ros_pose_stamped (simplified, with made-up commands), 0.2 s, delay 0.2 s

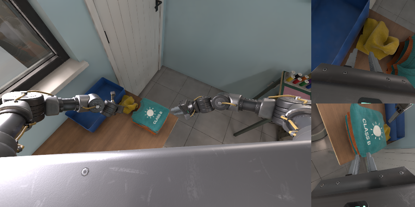R 445 -140 134, 19 67 -72, 41 61 67, 21. L 524 233 74, 48 1 -88, -26 -95 -15, 34. Base. Camera 115 -4 855, 48 -3 -88, -6 -100 0
right_pose: {position: {x: 0.4446, y: -0.1400, z: 0.1342}, orientation: {x: 0.232, y: 0.899, z: 0.373, w: 0.010}}
right_gripper: {position: 0.0208}
left_pose: {position: {x: 0.5241, y: 0.2333, z: 0.0744}, orientation: {x: -0.958, y: 0.145, z: -0.242, w: 0.043}}
left_gripper: {position: 0.0340}
base: {forward: 0.0000, left: 0.0000, turn_left: 0.000}

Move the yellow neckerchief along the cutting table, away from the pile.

right_pose: {position: {x: 0.4443, y: -0.1400, z: 0.1344}, orientation: {x: 0.232, y: 0.898, z: 0.373, w: 0.010}}
left_pose: {position: {x: 0.5194, y: 0.2273, z: 0.0723}, orientation: {x: -0.965, y: 0.017, z: -0.259, w: -0.038}}
left_gripper: {position: 0.0310}
